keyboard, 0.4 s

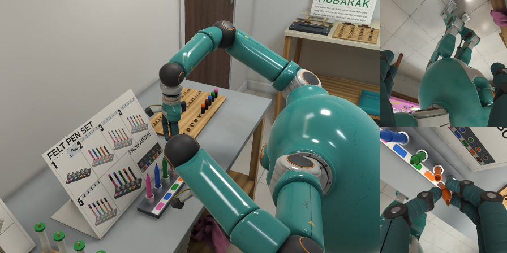R -62 719 994, -3 100 3, -33 -4 94, 5, tips 0 -11 145, 12 11 147, -12 12 146. L 74 678 629, 39 91 14, -36 1 93, 126, tips 0 75 145, 12 -74 147, -12 -74 147. Base. Camera 888, 0 56 83, 100 0 0

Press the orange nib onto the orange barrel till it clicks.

R> f20 s4 x5
